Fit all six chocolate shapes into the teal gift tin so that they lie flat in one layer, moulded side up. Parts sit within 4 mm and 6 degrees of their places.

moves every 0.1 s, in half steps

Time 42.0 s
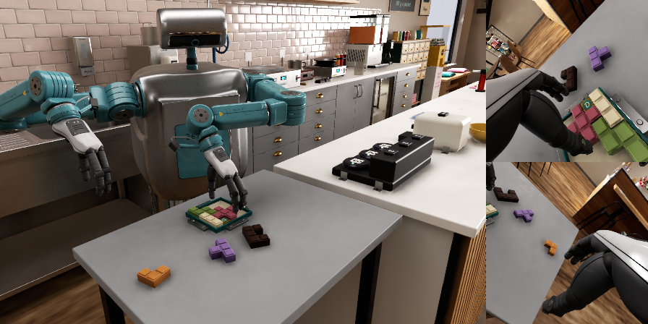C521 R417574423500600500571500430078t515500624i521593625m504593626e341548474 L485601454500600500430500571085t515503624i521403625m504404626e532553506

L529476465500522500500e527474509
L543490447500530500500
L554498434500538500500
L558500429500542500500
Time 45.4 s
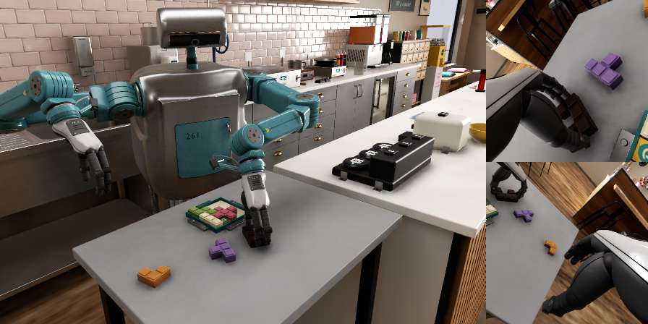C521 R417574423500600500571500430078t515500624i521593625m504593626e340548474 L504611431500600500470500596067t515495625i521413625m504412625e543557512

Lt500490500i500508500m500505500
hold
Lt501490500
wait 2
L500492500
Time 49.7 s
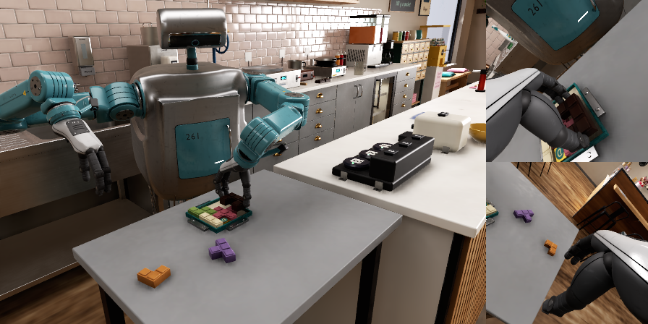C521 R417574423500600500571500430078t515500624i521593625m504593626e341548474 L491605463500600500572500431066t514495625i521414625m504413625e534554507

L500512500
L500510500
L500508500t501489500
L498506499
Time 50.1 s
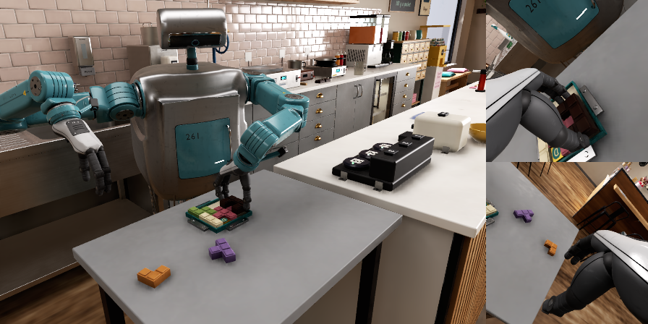C521 R417574423500600500571500430078t515500624i521593625m504593626e341548474 L491607463500600500572500431066t515495625i521414625m504413625e534556507

L498506499
L498508499
L500512500
L502512501
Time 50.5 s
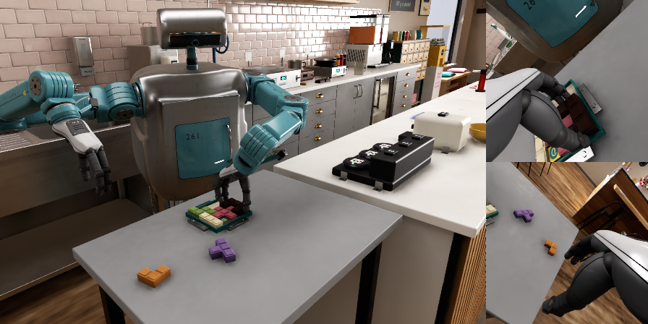C521 R417574423500600500571500430078t515500624i521593625m504593626e341548474 L491609463500600500572500431066t515495625i521414625m504413625e533557507

L502508501
hold
L500502500
hold
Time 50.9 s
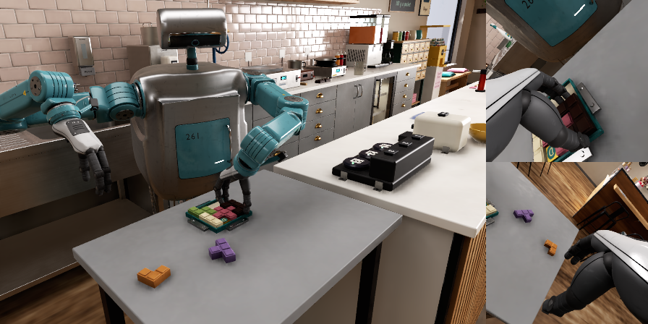C521 R417574423500600500571500430078t515500624i521593625m504593626e341548474 L491610463500600500572500431066t515495625i521414625m504413625e534557507

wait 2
Lt501495500i500504500m500502500
Lt500501500i500501500m500501500
Li500499500m500499500
Lt500501500i500498500m500498500
Lt500501500i500497500m500497500
Lt500502500i500497500m500497500
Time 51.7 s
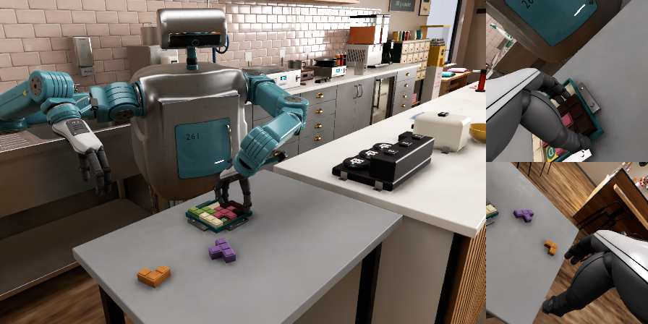C521 R417574423500600500571500430078t515500624i521593625m504593626e341548474 L491610463500600500572500431071t515497624i521412625m504411625e533557507

Lt500503500i500497500m500496500
Lt500502500i500496500m500496500
hold
hold
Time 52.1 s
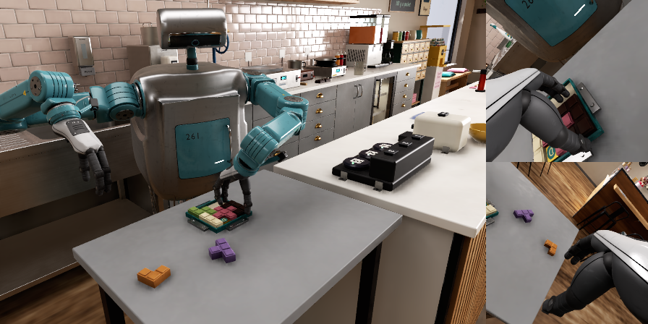C521 R417574423500600500571500430078t515500624i521593625m504593626e341548474 L491610463500600500572500431078t515500624i521407625m504407625e533557507

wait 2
R503502497t500505500i500495500m500495500 L500494500
R511508491500498500500 L500486500
R526520479500494500500t500505500i500495500m500495500 L500472500
R541532467500492500500t500501500i500499500m500500499 L502462501
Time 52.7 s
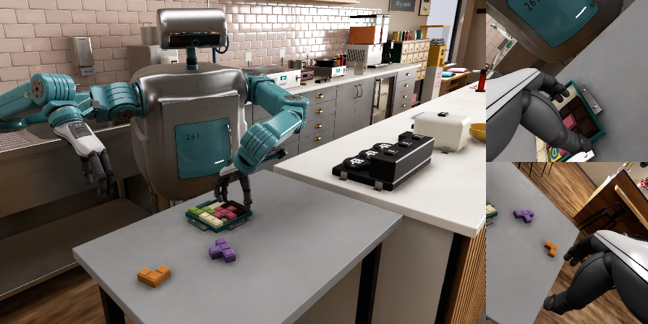C521 R420576421500600500573500431069t516505624i521588625m504589626e342546472 L491607463500600500572500431078t515500624i521407625m504407625e534556507

R553540456500490500500t500505500i500496500m500498499 L504456501500494500500
R561546451498488499500t500502500i500498500m500498500 L509458503500484500500e527474509
R564548448498486499500t500502500i500498500m500499500 L519464506500470500500
R564548448498486499500t500506500i500496500m500497500e559464450 L528472510500456500500
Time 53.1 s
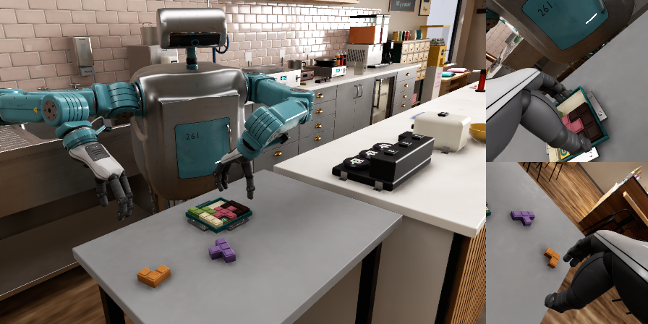C521 R432585411500600500578501438064t516508624i521586625m504587625e351539462 L493598464501600500579499439078t515500624i521407625m504407625e540551509

R564548448500488500500t499500500i500501500m500499500 L534474511500444500500
R564548448498488499500i500501500 L538476513500440500500
R558552452499488497500 L537476515499438502500
R553554456499490497500t500499500 L537476515499438502500e572484562
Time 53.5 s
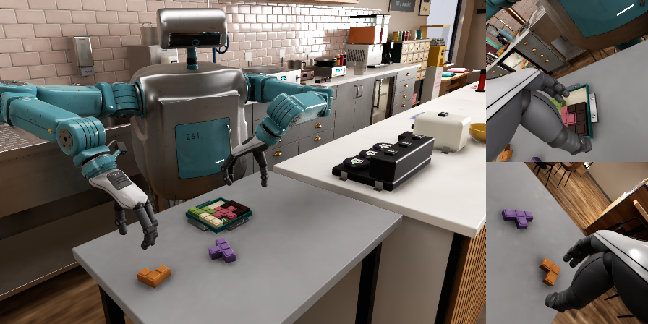C521 R445596400500600500584501445063t515508625i521586625m504586625e365535452 L500593467501600499597499477078t515500624i521407625m504407625e556550520

R539546467498492499500 L537476515502438501500
R523534480 L537476515502438501500
R509520492 L537476515500438500500
R503510499 L537474515500438500500
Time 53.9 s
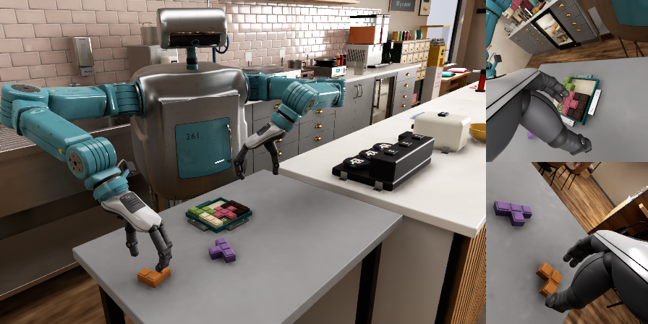C521 R450603395500600500586500448063t515508625i521586625m504586625e373537448 L508588470501600500597499523078t515500624i521407625m504407625e568546533

L537476515499440502500e540470564
L537476515499440502500
L537476515500438500500
L537474515502438501500
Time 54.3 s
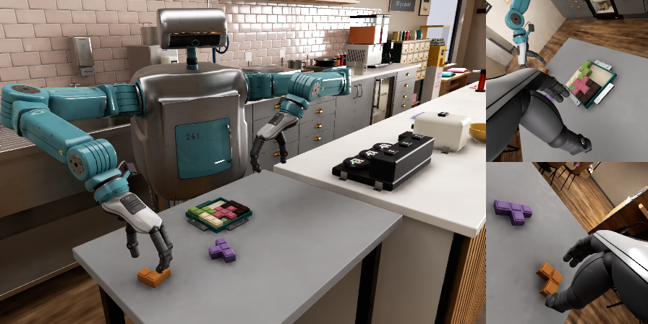C521 R451604395500600500586500448063t515508625i521586625m504586625e373538447 L516583473501600499578500562078t515500624i521407625m504407625e575540546

L537476515502438501500
L537476515500438500500
L537476515500438500500e506468538
L537476515500438500500e505468535
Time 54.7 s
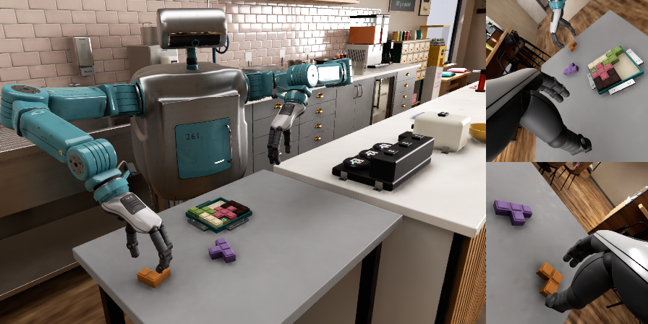C521 R451604395500600500586500448063t515508625i521586625m504586625e373537448 L524578476501600500543500590078t515500624i521407625m504407625e578534555

L534478513500444500500e502474526
L528482510499452502500e499480516
L519488506499468502500
L509494503500482500500
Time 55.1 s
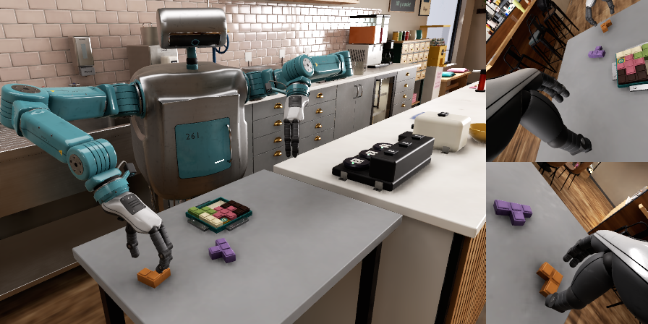C521 R451604395500600500586500448063t515508625i521586625m504586625e373537447 L530574478500600499511501599078t515500624i521407625m504407625e578529560

L504498501
hold
hold
R501510498
